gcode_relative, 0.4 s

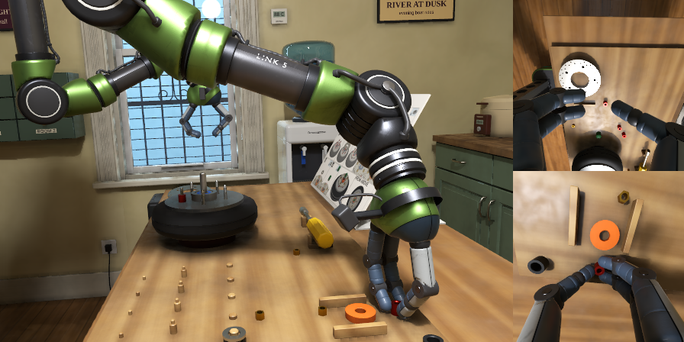R 685 -337 29, -2 4 -100, -25 97 5, 3, tips 0 -13 145, 12 8 147, -12 7 147. L 443 360 169, 0 0 -100, 100 -7 0, 30, tips 0 24 129, 12 -23 131, -12 -23 131. Base. Camera 486 -800 284, 7 98 -18, 100 -8 -4

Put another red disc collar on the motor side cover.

T1 G91 G1 X-8.8 Y16.0 Z27.0 A0.4 B-0.1 C1.0 S0.0
T2 G91 G1 X0.4 Y-0.1 Z-0.1 A0.0 B0.0 C0.0 S30.7
